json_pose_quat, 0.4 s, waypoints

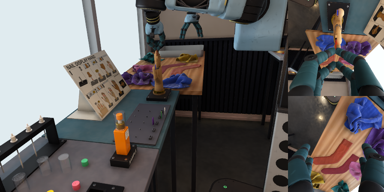R 462 -402 1118, 0 0 -100, 67 74 0, 112, tips 19 -66 131, 19 66 131, -19 66 131, -19 -66 131. L 492 16 1119, 14 -44 -89, 94 33 -1, 0, tips 18 5 130, 19 -7 131, -19 -5 130, -19 5 130. Base. Camera -27 976 1275, 51 -78 -36, -85 -52 -7
{"right": {"position": [0.462, -0.402, 1.118], "rotation": [0.001, -0.361, -0.933, -0.002], "gripper": 0.112, "thumb": [0.019, -0.066, 0.131], "index": [0.019, 0.066, 0.131], "middle": [-0.019, 0.066, 0.131], "ring": [-0.019, -0.066, 0.131]}, "left": {"position": [0.492, 0.016, 1.119], "rotation": [0.191, 0.561, 0.793, -0.142], "gripper": 0.000, "thumb": [0.018, 0.005, 0.130], "index": [0.019, -0.007, 0.131], "middle": [-0.019, -0.005, 0.130], "ring": [-0.019, 0.005, 0.130]}, "base": [0.000, 0.000, 0.000]}

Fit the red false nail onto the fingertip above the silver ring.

{"right": {"position": [0.462, -0.402, 1.117]}, "left": {"position": [0.492, 0.016, 1.113], "rotation": [0.192, 0.558, 0.795, -0.141], "thumb": [0.018, -0.015, 0.119], "index": [0.019, 0.024, 0.110], "middle": [-0.019, 0.023, 0.111], "ring": [-0.019, -0.022, 0.111]}}
